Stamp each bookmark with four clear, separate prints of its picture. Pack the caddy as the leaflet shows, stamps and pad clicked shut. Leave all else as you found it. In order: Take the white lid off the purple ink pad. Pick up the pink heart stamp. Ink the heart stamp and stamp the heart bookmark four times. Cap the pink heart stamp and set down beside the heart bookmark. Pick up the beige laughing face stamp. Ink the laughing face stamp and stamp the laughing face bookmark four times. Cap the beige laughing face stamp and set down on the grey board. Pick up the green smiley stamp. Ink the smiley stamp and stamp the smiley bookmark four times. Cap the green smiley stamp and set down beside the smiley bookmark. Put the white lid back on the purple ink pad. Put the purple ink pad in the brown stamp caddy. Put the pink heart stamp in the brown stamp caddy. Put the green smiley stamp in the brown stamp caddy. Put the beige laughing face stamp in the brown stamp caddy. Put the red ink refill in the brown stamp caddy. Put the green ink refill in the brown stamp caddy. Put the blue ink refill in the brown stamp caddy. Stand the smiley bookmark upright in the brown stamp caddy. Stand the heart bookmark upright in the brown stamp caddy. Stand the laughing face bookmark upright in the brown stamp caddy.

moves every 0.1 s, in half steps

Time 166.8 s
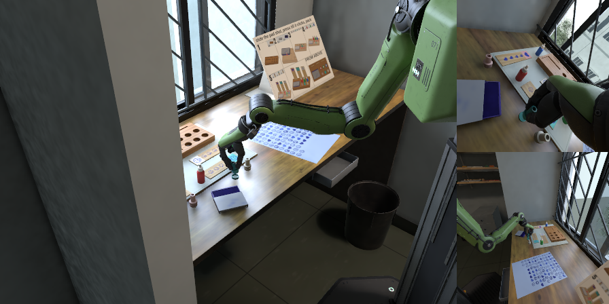C534 R496685506513599497407513536005t515535624i524555626m506555625r490543556e586645505

R494520502497506477500
R494516500499504486500
R496512501
R496506501
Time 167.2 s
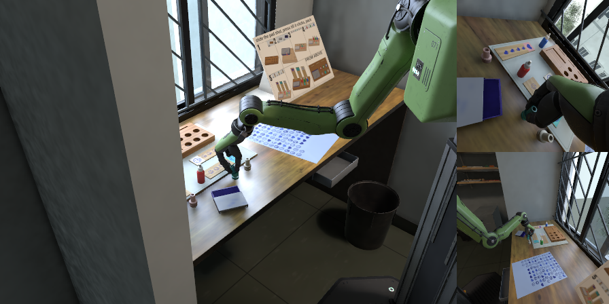C534 R495689506524597495411524538005t515535624i524555626m506555625r490543556e579644503

R494504502501498502500
R496502501502496510500
R500500500504494520500
R506500500504490526500
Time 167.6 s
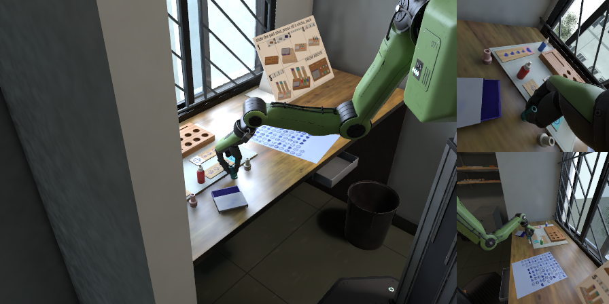C534 R495689506515599497408515535005t515535624i524555626m506555625r490543556e582645504

R508500499505488528500
R508502499505486530500
R507504497505486528500i498492497
R507504497503488525500
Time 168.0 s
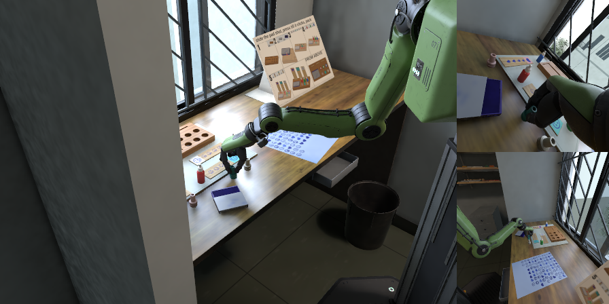C534 R496689506496600500404496526005t515535624i525555626m506555625r490543556e594647506

R507504497503490518500
R506502498
R504502499
R504504499500500500500
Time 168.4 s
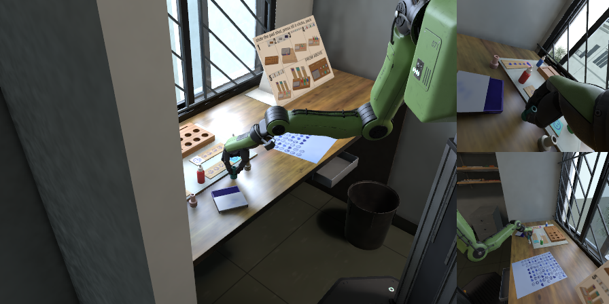C534 R496690506489599501403489523005t515535624i525555626m506555625r490543556e598647507

R504504500
R502506499
R498510501t502513496
Rt502515495i497491497m500493497
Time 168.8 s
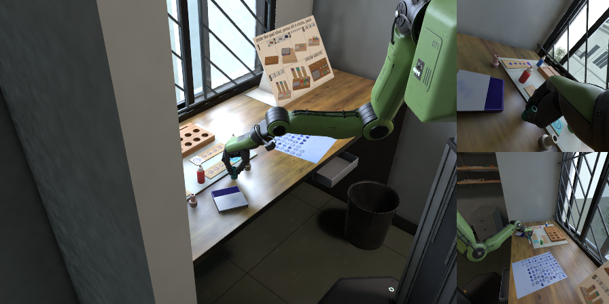C534 R496690506489599501403489523004t515535624i525554626m506555625r490543556e599647507

Rt502517494i497490496m500493497
hold
hold
R500504500
R500500500t502516494
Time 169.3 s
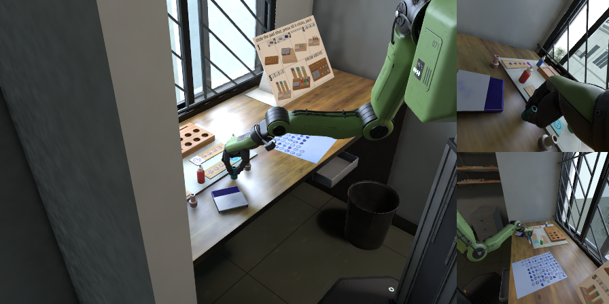C534 R496690506489599501403489523004t515536624i525555626m506555625r490543556e599647507

Rt502509497i498496498m500499498r500499502
Rt501496500i499508500m500509500r500498506
Rt500487501i501515500m500516501r500497507
Rt500484501i500515500m500516501r500498507
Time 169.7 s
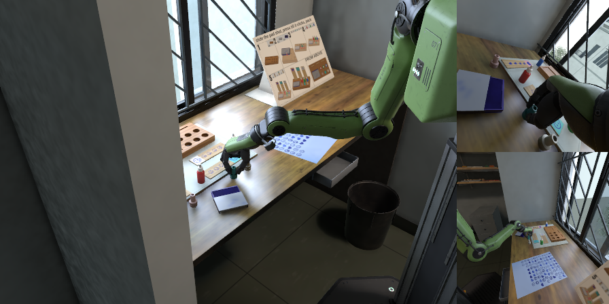C534 R496690506489599501403489523016t515532624i524562626m506563625r490540561e599647507

Rt500489500i499511499r500500505
Ri499504499m500503500
hold
hold
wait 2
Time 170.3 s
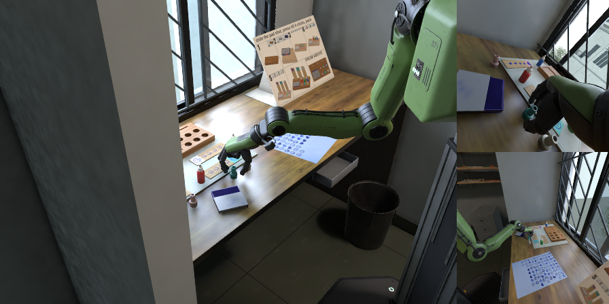C534 R496690506489599501403489523037t515521624i524572625m506572625r490540566e599647507

R500478496500502500500
R500458489498502501500t500503501i500497501m500495500
R499462481497500499500t500504501i500496501
R499482470499496496500t500505500i500495500m500495500
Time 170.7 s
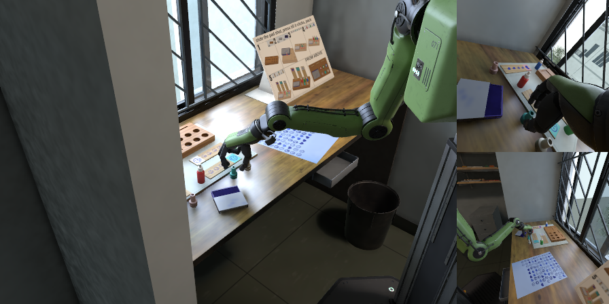C534 R496684504489599500403490524032t515523625i524570626m506569626r490540566e598647506

R499496444496490495500t500506500i500493500m500494500
R500502418494484496500t500505500i500493500m500495500
R501504399491480495500t500505500i500494500m500494500
R500504390491478493500t500505500i500493500m500494500
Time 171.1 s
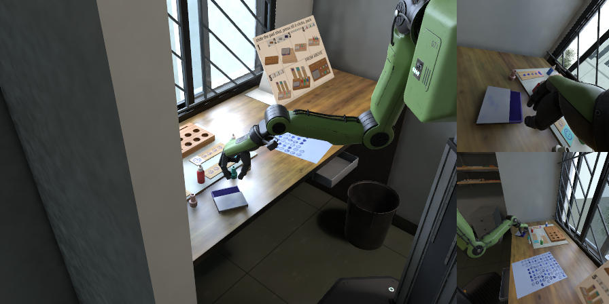C534 R497684489493600496401494514018t515529625i524562626m506562626r490540566e596649495

R499506389491478493500t500505500i500493500m500494500
R499506395491478493500t500505500i500493500m500494500
R500502414493482494500t500505500i500493500m500494500
R499500438494486496500t500505499m500494499
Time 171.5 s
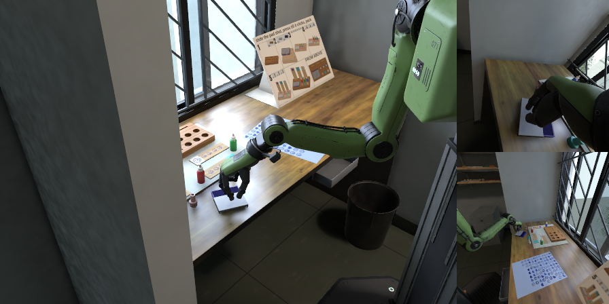C534 R497685471498599490400499501006t515535625i524555626m506556626r490540566e593649480

R499500466t500506500
R500500485m500498500
Rt500504500
Rt500503499i499498499m500498500
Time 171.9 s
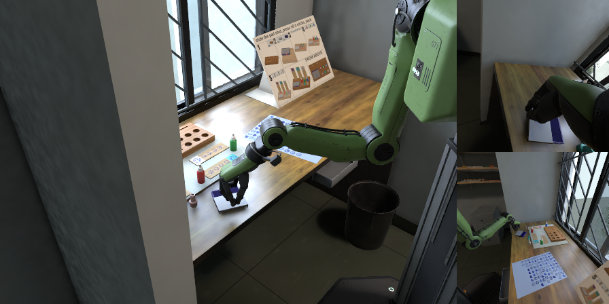C534 R497685464500599488400500496000t516541625i524551626m506551626r490540566e593648477

R500500500t500507497i498496498m500496498r500500498
Rt501512495i498494497m500494496r500500497
Rt500507498i499496499m500497498r500500497
Rt500503499i500498499m500499499r500500497
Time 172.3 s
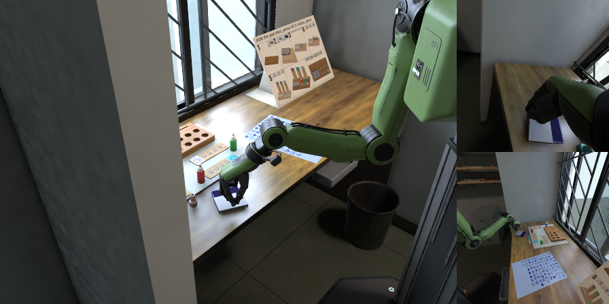C534 R497685464500599488400500497000t515542624i524550626m507550625r490540563e593648477

Rm499499500r500500497
Rt500503499r500501498
hold
hold
Rt501504499i500501500
hold
hold
Rt500504498r500500501
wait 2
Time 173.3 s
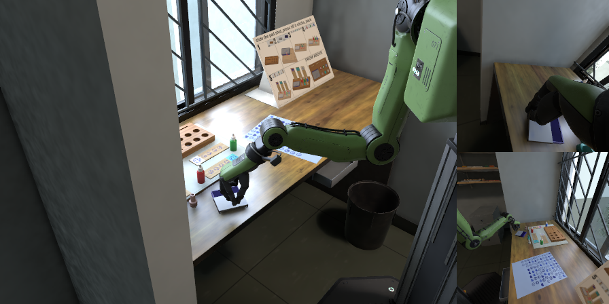C534 R497685464500599488400500497000t514540624i523548625m506549625r490541561e593648477

R506522487500496500500
R511540478500494500500r500500499
R507542486
R499530503500502500500
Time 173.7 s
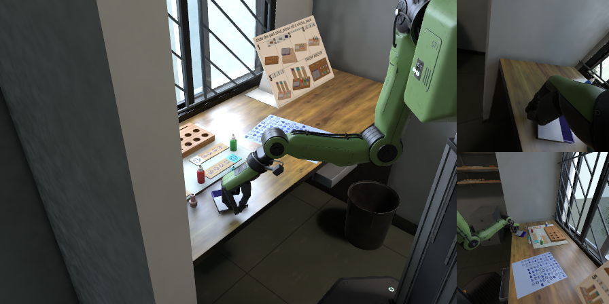C534 R498691462501599488400500494000t514540624i523548625m506549625r490541561e594648476

R494516517500506500500
R491506525500508500500
R490500528500510500500
R490500528500510500500i501502500
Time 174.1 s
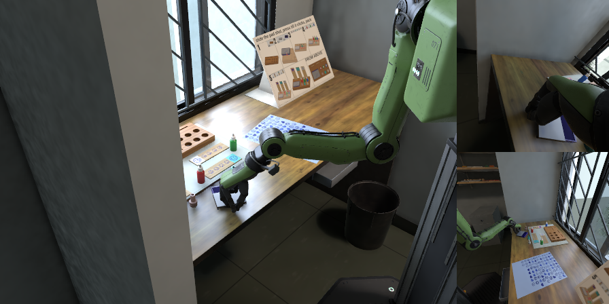C534 R496693467500599488400500500000t514540624i523548625m506549625r490541561e593649479

R491500525500508500500
R493500524500508500500
R495500515t500504499
R498496505
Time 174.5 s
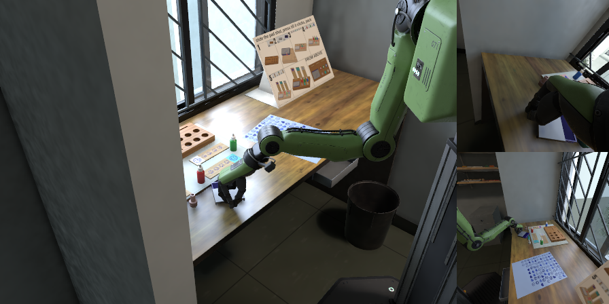C534 R495693470500599488400500505000t514540624i523548625m506549625r490541561e592649482

R500484500
R500472500502498499500
R495474515506496500500
R487486531511494500500
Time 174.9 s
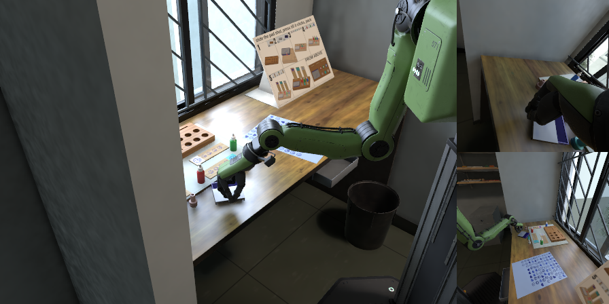C534 R494689472500600490400500503000t514540624i523548625m506549625r490541561e591648483

R484496545515494500500
R482502546515494500500
R484508536511496500500
R491514521506498500500
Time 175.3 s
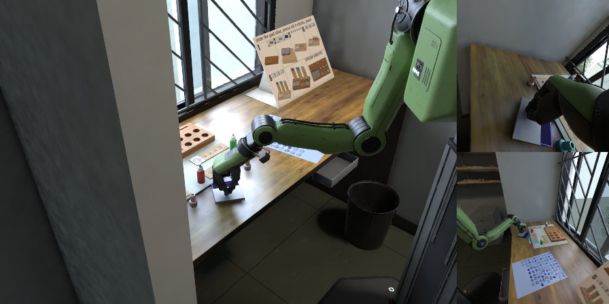C534 R491690481500600499400500499000t514540624i523548625m506549625r490541561e588648488

R497516510
R500514504
Rt501506498i500500499m500498499
Rt502513495i499497498m500495497
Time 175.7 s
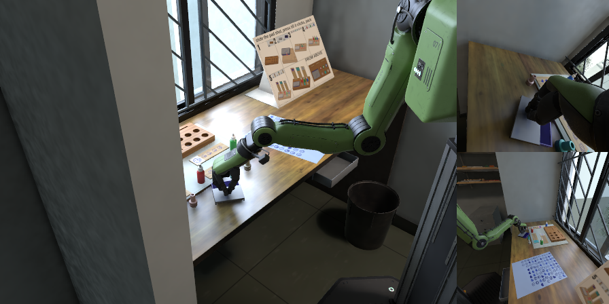C534 R490691481499600500400499499000t515540624i523547625m506549624r490541561e587648488

Rt502517493i498495497m500493496r500501498
Rr500501497
Rt502517494
Rr500501498
Rr500501498
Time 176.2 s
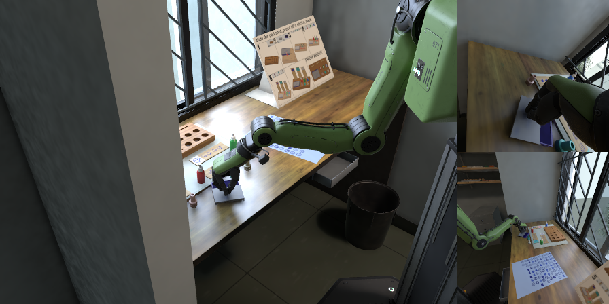C534 R490691481500600500400500499000t515541624i523547624m507547623r490543557e587648488

R501508502
R500508506m498495498
R498508512500502500500
R498508516500504500500
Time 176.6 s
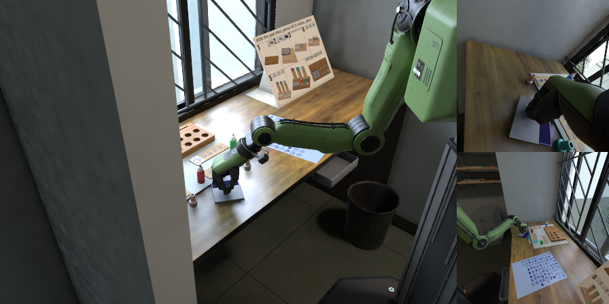C534 R490691482499600500400499500000t515542624i523547625m505547624r490543556e587648489

R497508519499506498500m500495497
R497508514
R499508509
hold
hold
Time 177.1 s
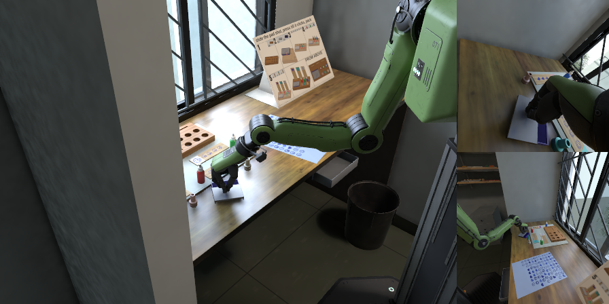C534 R489690484500600500400500503000t515542624i523547625m506547624r490543556e586647490

R500508511500502500500
R498508516500504500500
R497508520500506500500
R495508521500506500500t501509497i499498499m500499499r500501498
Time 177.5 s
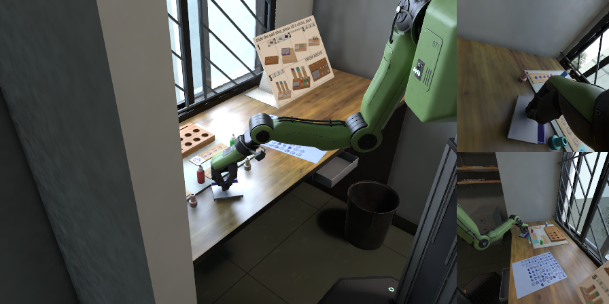C534 R489690487500600500400500506000t515542624i523547625m506547624r490543556e586647492

R495510521500506500500t500502499i501502500m500502501r500500499
R497510520501506497500r500499502
R498510518501504497500t500505498i501501500m500499500r500498504
R498510516t500512495i499497498m500496497
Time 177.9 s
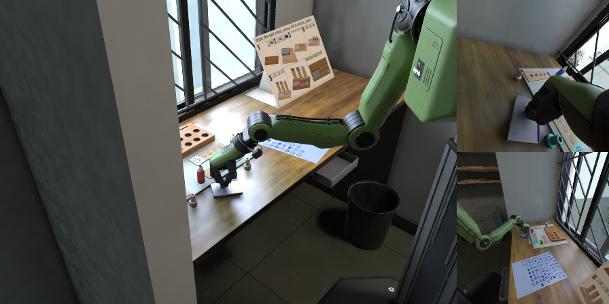C534 R488690490500600500400500509000t516540624i524548625m506548624r490542558e585647494

R500510511500502500500t501517493i498495497m499494496r500500501
Rt501516494i498495497m499495497r500501499
R501512504r500501498
R501514502t502516494i498495497m500495498
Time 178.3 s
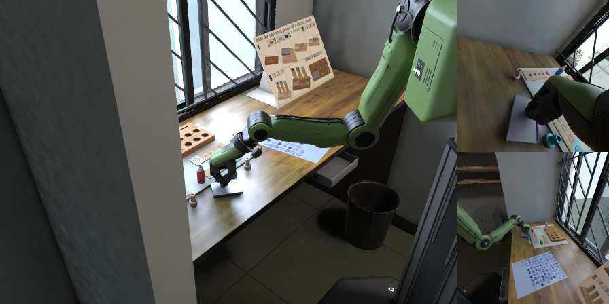C534 R488690491500600500400500510000t515542623i523547625m505547623r490543557e585647494

hold
Rr500500499
hold
Rt502515494
R501512504i499495497
R501496504t501514494i499496498m500496498
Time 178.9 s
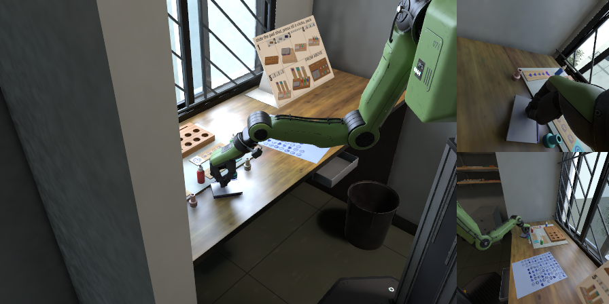C534 R488690491500600500400500510000t515542623i523547625m505547624r490543556e585647494

R501478504i499496498
R501458502500502500500t501510496i500498499m500498499r500501499
R502452499t500501499i501503501m500502501r500501498
R502466499t499500499r500500501
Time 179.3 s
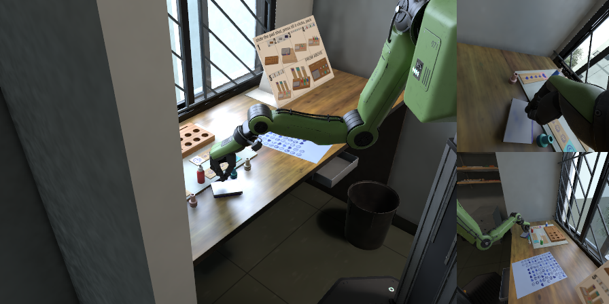C534 R488684491500600500401500511000t514542623i524547625m505548624r490544555e585647495

Ri501503501m500502501r500498503
Rr500498504
Ri501502500r500499503
Ri502504501r500500502
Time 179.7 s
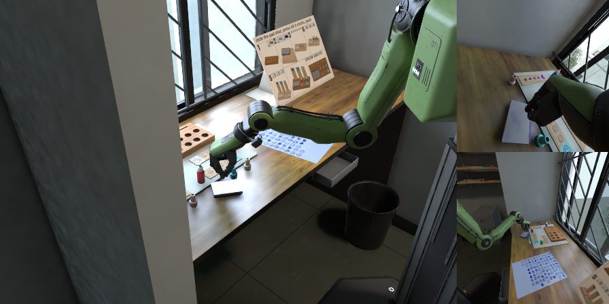C534 R488682491500600500401500511000t514541623i524548625m505550625r490542558e584647495

R499500498t499491502i504515503m501513503r500499503
Rt498468504i505539504m500533505r500499505
Rt500452501i503550500m501550501r500499505
Rt501459498i500540497r500499504
